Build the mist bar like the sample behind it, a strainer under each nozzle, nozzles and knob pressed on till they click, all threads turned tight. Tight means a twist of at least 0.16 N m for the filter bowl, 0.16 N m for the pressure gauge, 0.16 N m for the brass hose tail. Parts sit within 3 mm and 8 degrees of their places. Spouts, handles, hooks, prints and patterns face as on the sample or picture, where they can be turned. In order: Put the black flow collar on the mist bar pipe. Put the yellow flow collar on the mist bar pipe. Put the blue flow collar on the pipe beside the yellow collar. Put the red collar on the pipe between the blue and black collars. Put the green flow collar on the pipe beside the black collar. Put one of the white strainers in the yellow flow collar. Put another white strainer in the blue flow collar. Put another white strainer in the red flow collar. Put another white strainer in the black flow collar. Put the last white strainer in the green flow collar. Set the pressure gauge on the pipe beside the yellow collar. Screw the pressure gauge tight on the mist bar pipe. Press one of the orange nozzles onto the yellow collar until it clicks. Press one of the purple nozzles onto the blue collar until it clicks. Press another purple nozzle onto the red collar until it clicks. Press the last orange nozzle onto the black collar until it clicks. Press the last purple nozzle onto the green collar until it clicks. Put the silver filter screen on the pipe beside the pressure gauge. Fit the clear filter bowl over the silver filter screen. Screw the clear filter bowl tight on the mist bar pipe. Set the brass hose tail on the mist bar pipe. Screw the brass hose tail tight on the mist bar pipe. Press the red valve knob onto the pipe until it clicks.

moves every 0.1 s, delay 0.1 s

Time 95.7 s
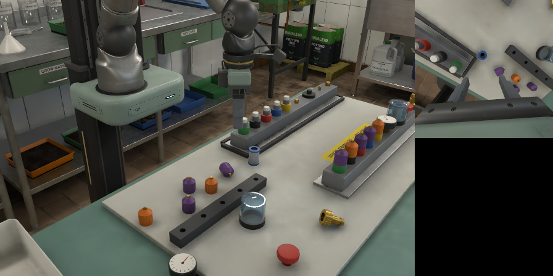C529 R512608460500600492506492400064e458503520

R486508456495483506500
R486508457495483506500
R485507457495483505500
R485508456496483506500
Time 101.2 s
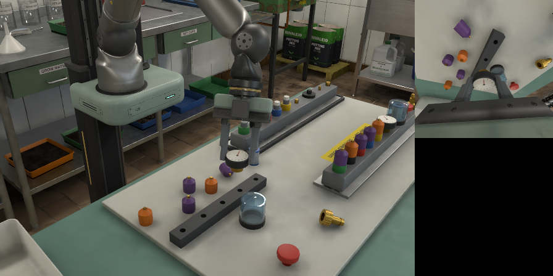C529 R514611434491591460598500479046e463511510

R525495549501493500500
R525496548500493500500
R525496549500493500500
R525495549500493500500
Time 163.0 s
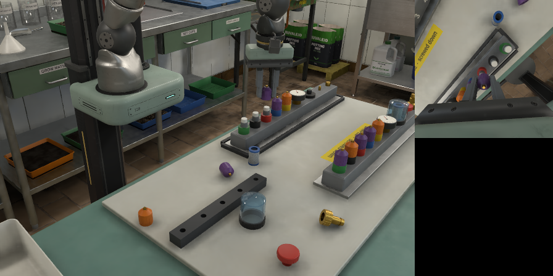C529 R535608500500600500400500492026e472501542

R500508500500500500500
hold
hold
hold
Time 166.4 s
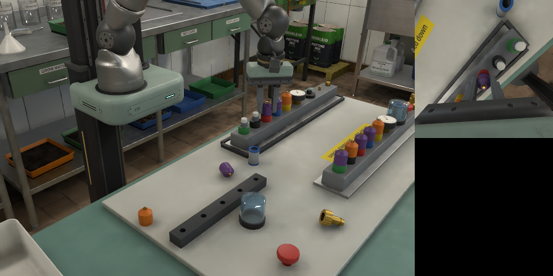C529 R535618501500600500400500492026e476504540

R500505500
R500500500
R500499500
R501498500
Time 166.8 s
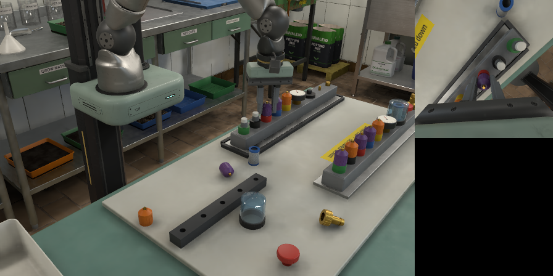C529 R535618501500600500400500492026e476504541

hold
hold
R500500500
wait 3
R500500500500500500517
hold
hold
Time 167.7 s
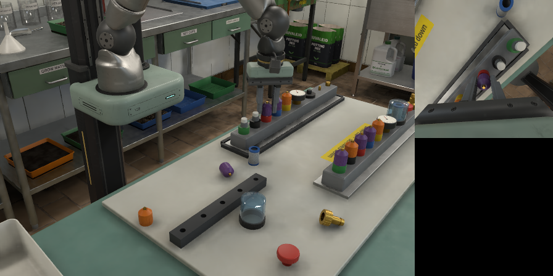C529 R535618501500600500400500492043e476504541

hold
R500497500
R500491500
R500485500
R500480500
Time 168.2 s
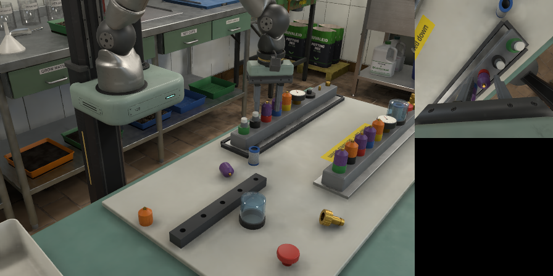C529 R535615501500600500400500492043e474503541

R497477496
R490477487
R481481475
R473492465
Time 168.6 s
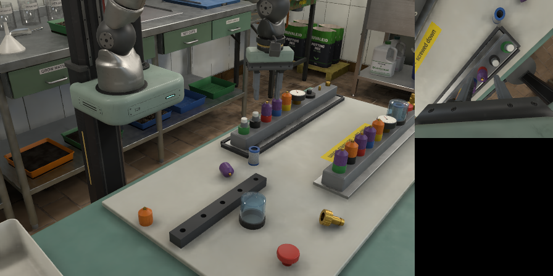C529 R532605497500600500400500492043e468500541

R469502459
R467507457
R466508457
R467509457
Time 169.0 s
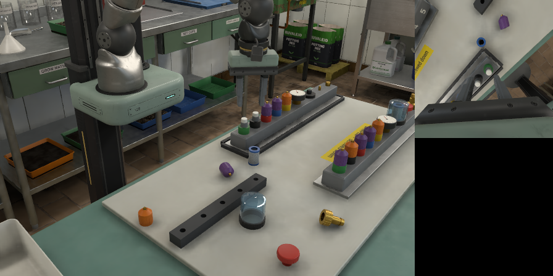C529 R519606478500600500400500492043e465500533

R468509458
R467509458
R466509457
R467508457
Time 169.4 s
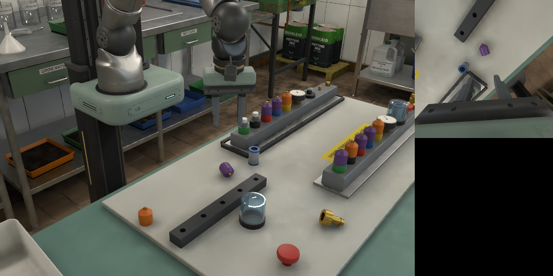C529 R503610457500600500400500492043e464504523

R467509458
R467509458
R467509457
R467508458
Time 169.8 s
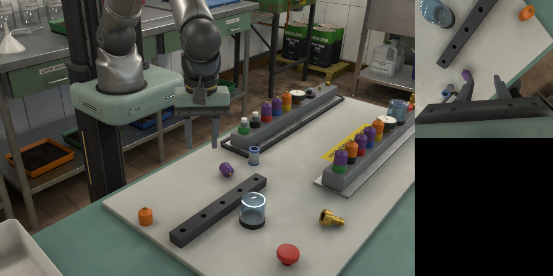C529 R490614440500600500400500492043e462510511

R467508458
R467509457
R468510459
R471510462
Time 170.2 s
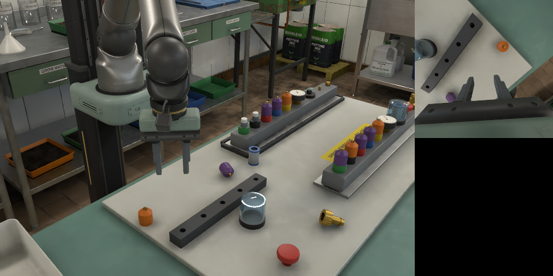C529 R474618418500600500400500492043e457519497

R476511469
R485511481
R493508492
R498504497
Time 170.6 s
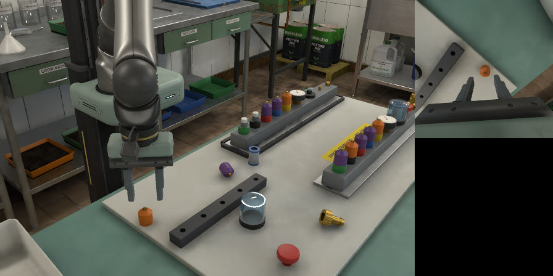C529 R467622409500600500400500492043e454526490

hold
hold
hold
R501506500
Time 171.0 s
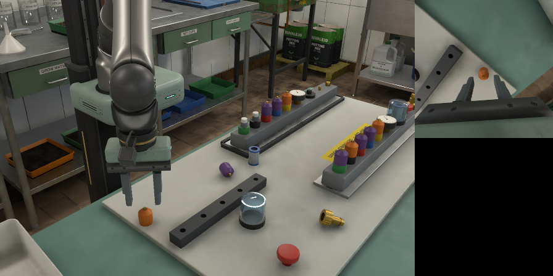C529 R467623409500600500400500492043e454526490

R501512500
R501518500
R501519500
R500517500
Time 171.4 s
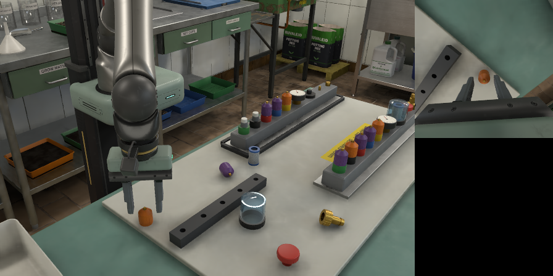C529 R467630409500600500400500492043e455529488

R500512500
R500506500
hold
hold
